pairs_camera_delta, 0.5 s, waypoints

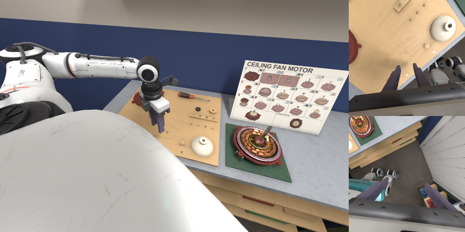R 401 237 -95, 0 70 72, 65 54 -53, 128. L -72 44 562, 1 70 72, 63 55 -54, 44. Base. Head 49 46. Camera 527, 0 -70 -72

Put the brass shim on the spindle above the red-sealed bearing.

R: position x=+0 y=+0 z=+0 rotation rx=+0.0 ry=+0.1 rz=-0.1 | L: position x=-86 y=+26 z=+43 rotation rx=+0.1 ry=-0.3 rz=+0.2 | head pan=-0.1 tilt=+0.0
